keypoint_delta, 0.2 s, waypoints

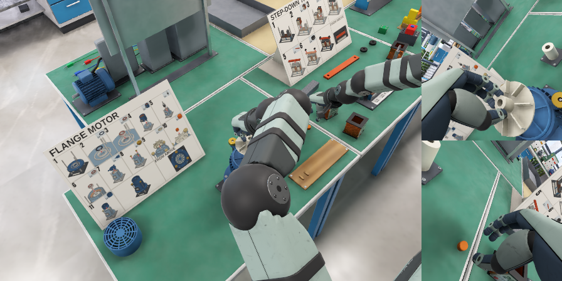R 283 827 773, 0 100 0, -43 0 90, 30, tips 12 18 104, 20 60 105, 5 61 106, -8 34 55. L 37 648 536, 1 100 0, 58 0 -82, 11, tips 11 -25 104, 23 -51 105, 5 -46 104, -9 -36 47. Base. Camera 902, -7 77 64, 100 10 0

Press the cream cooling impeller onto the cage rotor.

R500500500498500504502500496t500500500i500500500m500500500r500500500 L499501500494500509506499491t505483494i495515494m500505497r500500500
